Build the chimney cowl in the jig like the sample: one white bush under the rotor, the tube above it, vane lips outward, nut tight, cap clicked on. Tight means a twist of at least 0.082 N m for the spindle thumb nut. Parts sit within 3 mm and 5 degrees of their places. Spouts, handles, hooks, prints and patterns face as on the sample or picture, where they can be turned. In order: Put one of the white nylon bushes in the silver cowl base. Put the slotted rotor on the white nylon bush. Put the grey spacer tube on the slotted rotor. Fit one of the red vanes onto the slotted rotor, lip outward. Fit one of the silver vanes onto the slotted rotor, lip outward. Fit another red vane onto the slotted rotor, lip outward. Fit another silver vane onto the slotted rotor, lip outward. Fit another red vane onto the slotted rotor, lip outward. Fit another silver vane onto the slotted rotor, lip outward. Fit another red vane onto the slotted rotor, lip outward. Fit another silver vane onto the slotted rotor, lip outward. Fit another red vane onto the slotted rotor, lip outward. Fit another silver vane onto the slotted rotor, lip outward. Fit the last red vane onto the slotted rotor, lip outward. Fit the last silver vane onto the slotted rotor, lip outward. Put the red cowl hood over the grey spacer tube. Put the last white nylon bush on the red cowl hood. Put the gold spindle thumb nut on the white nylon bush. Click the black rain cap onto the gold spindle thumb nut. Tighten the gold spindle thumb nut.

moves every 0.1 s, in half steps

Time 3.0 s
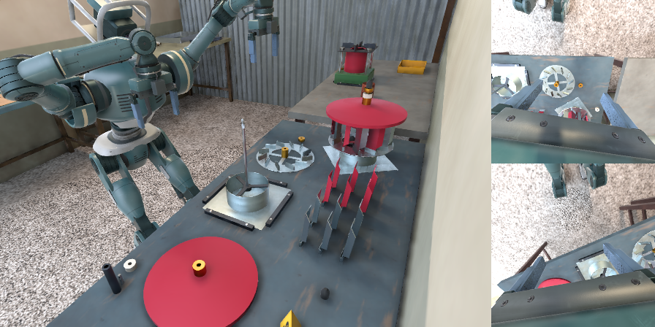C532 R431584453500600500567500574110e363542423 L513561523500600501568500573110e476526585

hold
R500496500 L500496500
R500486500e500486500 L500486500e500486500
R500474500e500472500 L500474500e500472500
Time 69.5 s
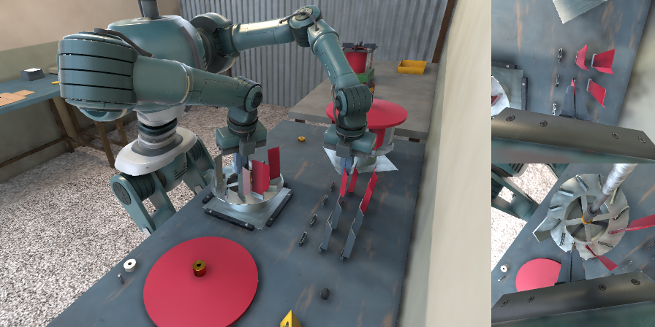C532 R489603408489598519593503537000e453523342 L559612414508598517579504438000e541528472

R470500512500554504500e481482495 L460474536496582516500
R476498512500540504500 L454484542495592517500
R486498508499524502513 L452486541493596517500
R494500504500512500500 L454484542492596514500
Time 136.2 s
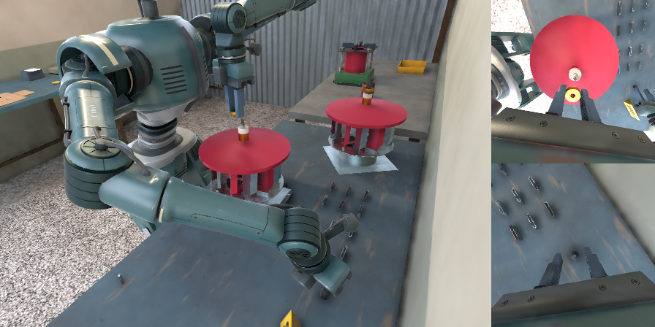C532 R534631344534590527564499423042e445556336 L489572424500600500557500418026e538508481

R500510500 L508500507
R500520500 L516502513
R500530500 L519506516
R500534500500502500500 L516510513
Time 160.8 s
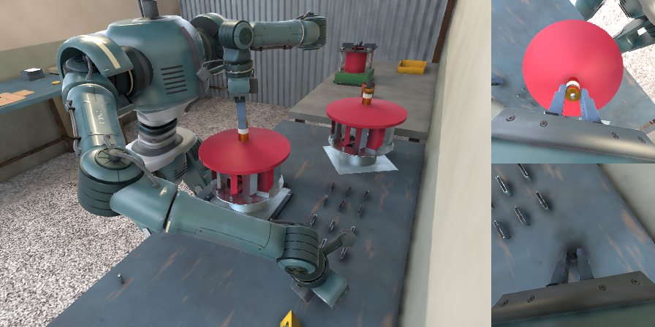C532 R535640344534590527563499423016e447561338 L493581427500600500512500599026e545535480

L497500503500614500500e502510501
L497500503500614500500
L497500503500612500500
L497500503500608500500
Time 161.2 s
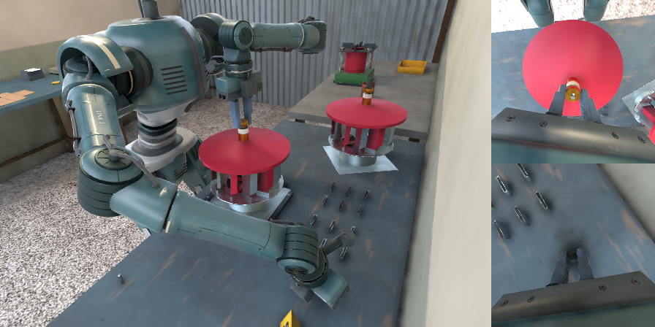C532 R535640344534590527563499423016e447561338 L493581427500600499582500557026e545538479

L497500503500592500500
L497500503500566500500
L497500503499536502500
hold
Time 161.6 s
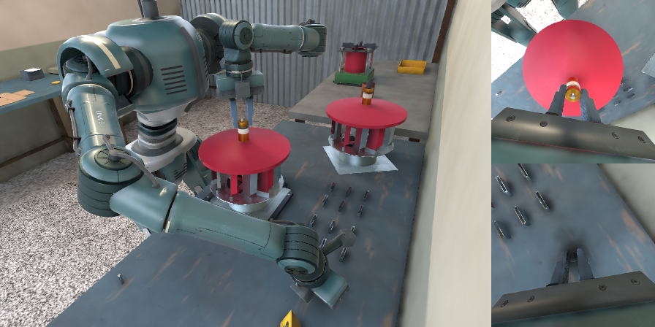C532 R534640344534590527563499423016e447561338 L493581427500600499598500519026e545540479

hold
L497500503500500500514
hold
hold
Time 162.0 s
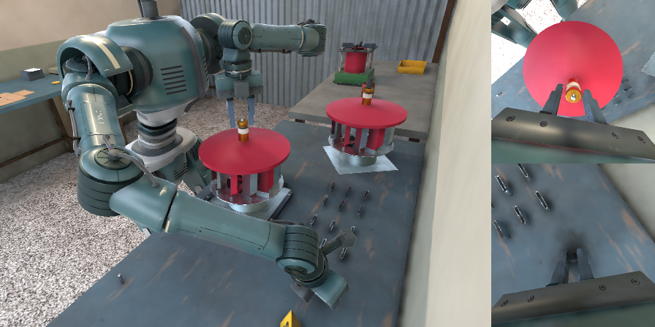C532 R534640344534590527563499423016e447561338 L492581427501600499598499519040e545539479

L500500500499498502500
L500500500499494502500
L500500500500476500500
L498500499500452500500
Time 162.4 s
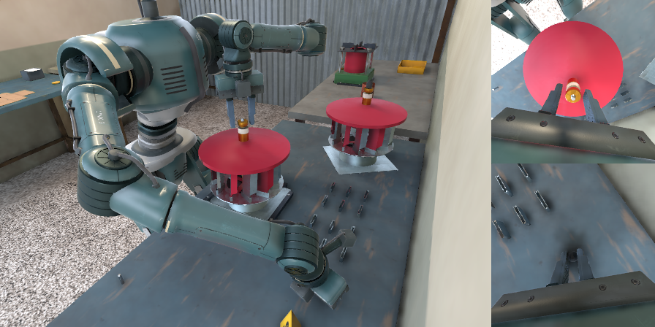C532 R534640344534590527563499423016e447561338 L492581427500600499595500531040e545539479

L498500499500422500500
L498500499500398500500e501482503
L499500497500388500500
L499500497500388500500
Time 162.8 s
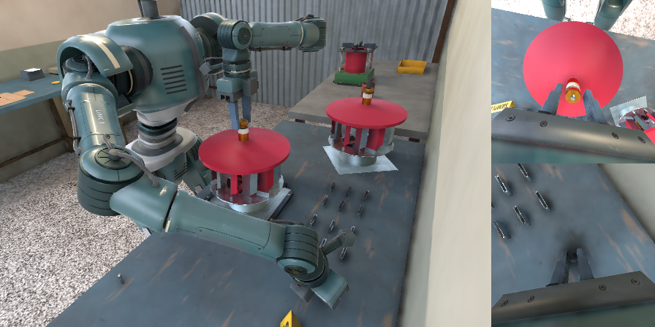C532 R534640344534590527563499423016e447561338 L492581427501600499548500588040e545536479

L499500497499386502500
L501500498499386502500
L501500498500386500500
L501500498500386500500
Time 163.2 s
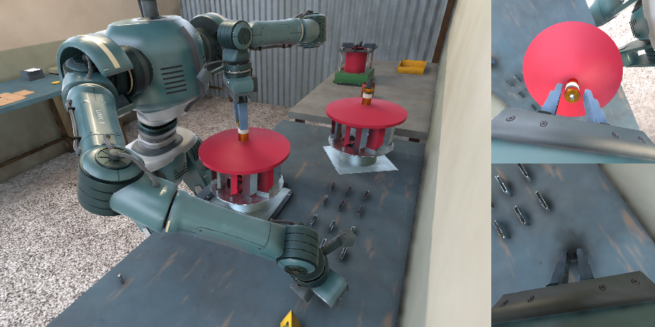C532 R534640344534590527563499423016e447561338 L492581426500600500464501593040e545533479

L501500498500388500500
L503500499500388500500e500478506
L501500498500386500500
L500500500500388500500
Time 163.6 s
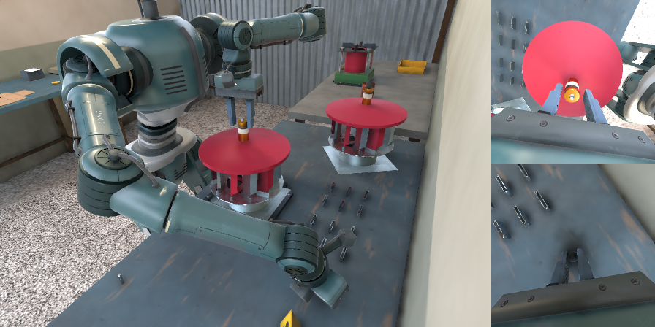C532 R534640344534590527563499423016e447561338 L492581426500600500406500535040e544529480

L502500501500386500500
L502500501500388500500
L502498501500388500500
L502500501500386500500
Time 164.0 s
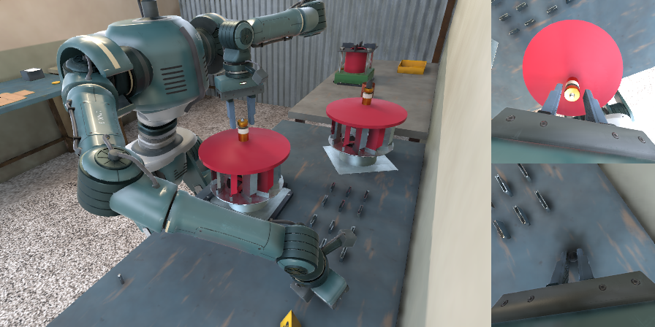C532 R534640344534590527563499423016e447561338 L492581426500600500412500452040e544526481

L502500501498388499500
L502500501500388500500
L502500501499386502500e494472509
L500500500499388502500
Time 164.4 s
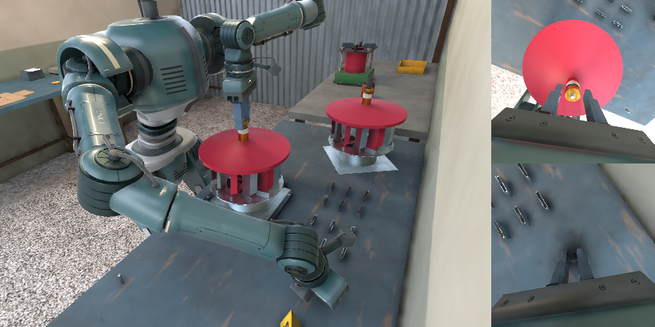C532 R534640344534590527563499423016e447561338 L493581426499600499478499402040e543521483

L499498502500388500500
L499498502500390500500
L499500502500410500500
L499500502500436500460
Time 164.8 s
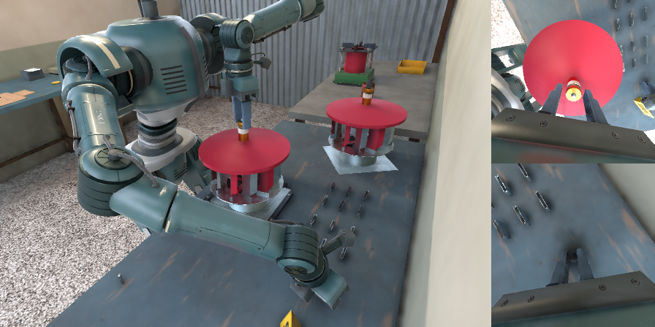C532 R534640344534590527563499423016e447561338 L493581427500600499549499413040e542515484

L499502502502466501500
L500500500500488500500
hold
hold
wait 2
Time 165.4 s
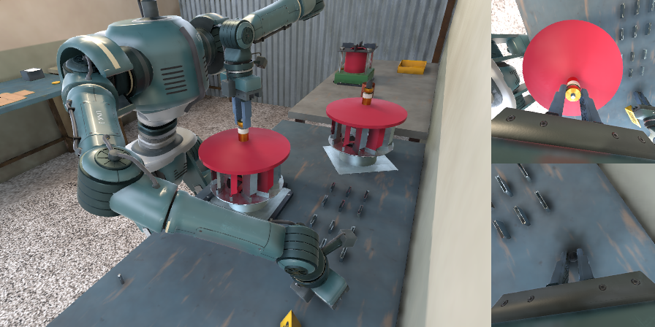C532 R534640344534590527563499423016e447561338 L493581427500600499558499418026e541514484

hold
L499500502500526500507
L499500502500552500500
L500500500500580500500
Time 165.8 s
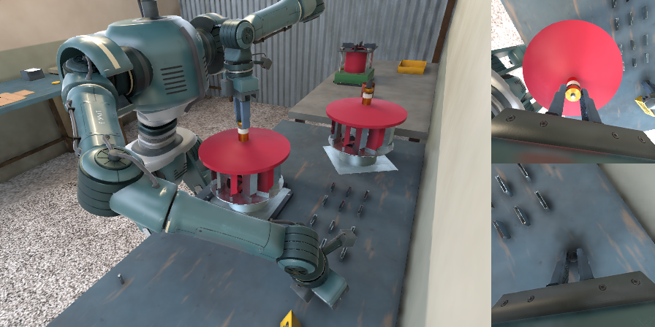C532 R534640344534590527563499423016e447561338 L493581427500600499535499407027e542516483

L500500500500604500500
L500500500500614500500
L498500499500614500500
L499500497500614500500
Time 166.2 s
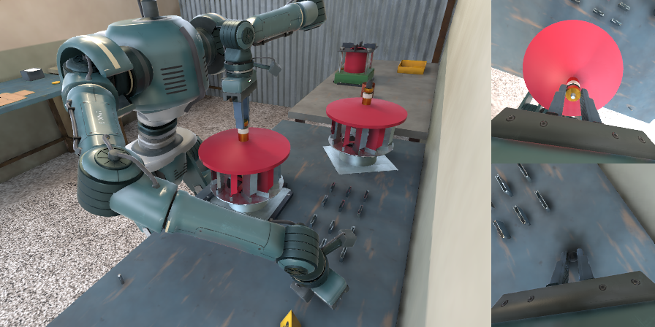C532 R534640344534590527563499423016e447561338 L493581427499600500453499412027e543521483

L499500497500614500500
L497500497500612500500
L496500499500612500500e502516494
L496500499498612499500
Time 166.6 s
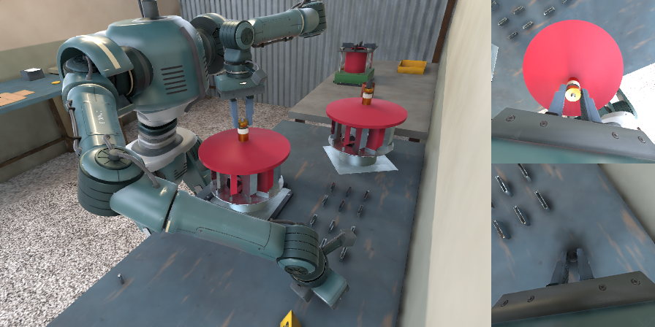C532 R534640344534590527563499423016e447561338 L493581426500600500403500477027e544526481

L496500499500614500500
L496500500500614500500
L496500500498612499500
L496500500498614499500
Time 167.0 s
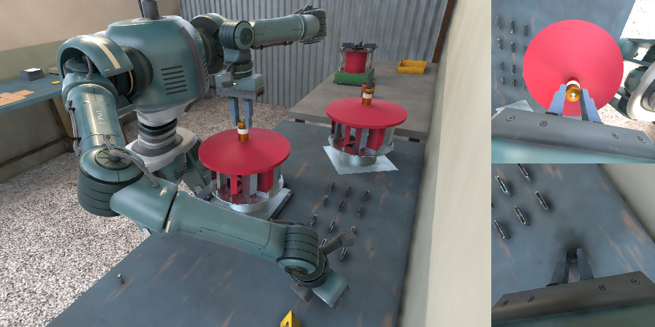C532 R535640344534590527563499423016e447561338 L493581426500600500418500558027e545530480

L494500500500612500500e501510496
L495500502500614500500
L495500502500616500500
L495500502500614500500
